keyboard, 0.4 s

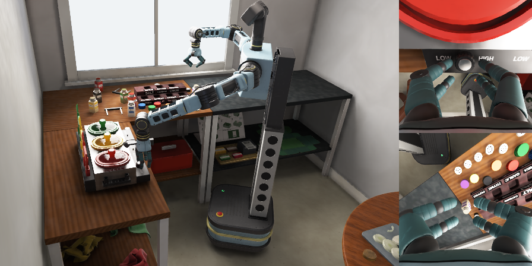R 11 733 2139, 1 100 0, -99 1 15, 24, tips 19 -20 109, 19 20 109, -19 20 109, -19 -20 109. L -209 949 1363, 0 100 1, -37 -1 93, 44, tips 18 30 131, 19 -30 131, -19 -29 131, -19 30 131. Base. Camera 1013, 3 49 87, 100 -6 0

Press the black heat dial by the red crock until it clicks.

L> x15 thumb 0 -4 0 index 0 -2 0 middle 0 5 0 ring 0 -5 0
